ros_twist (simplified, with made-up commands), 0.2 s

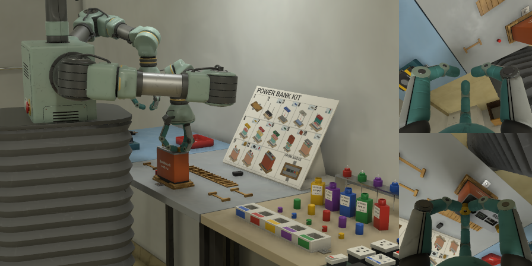R 380 -10 113, 0 0 -100, -29 96 0, 14, tips 0 -16 132, 14 6 131, -13 7 131. L 363 287 199, 0 0 -100, 20 -98 0, 24, tips 0 20 133, 17 -10 133, -17 -10 133. Base. Camera -220 -1910 577, 32 92 -20, 94 -33 -1

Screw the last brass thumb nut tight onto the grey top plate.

right_twist: {linear: {x: -0.004, y: 0.001, z: 0.000}, angular: {x: -0.02, y: -0.03, z: -2.16}}
right_gripper: {position: 0.000}
right_thumb: {thumb_x: 0.000, thumb_y: -0.006, thumb_z: 0.002}
right_index: {index_x: 0.014, index_y: 0.011, index_z: 0.010}
right_middle: {middle_x: -0.011, middle_y: 0.007, middle_z: 0.010}
left_twist: {linear: {x: 0.000, y: 0.000, z: 0.000}, angular: {x: 0.00, y: 0.00, z: 0.00}}
left_gripper: {position: 0.023}
left_thumb: {thumb_x: 0.000, thumb_y: 0.000, thumb_z: 0.000}
left_index: {index_x: 0.000, index_y: 0.000, index_z: 0.000}
left_middle: {middle_x: 0.000, middle_y: 0.000, middle_z: 0.000}
cmd_vel: {linear: {x: 0.000, y: 0.000}, angular: {z: 0.00}}
